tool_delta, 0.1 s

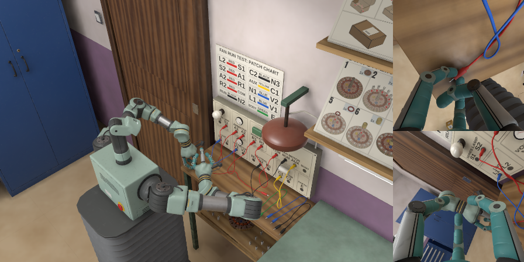R -67 1337 1463, -8 -14 99, -2 99 14, 40, tips 0 -28 146, 24 14 147, -24 14 147. L -121 1536 1580, 22 96 -15, 78 -26 -56, 18, tips 0 -28 100, 12 -4 144, -10 -1 144. Base. Camera 1551, -4 63 78, 100 7 0

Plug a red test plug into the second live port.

R500500500500500500501t500500500i500500500m500500500 L500505481500500503485t500500501i489502494m512501494 B500500500
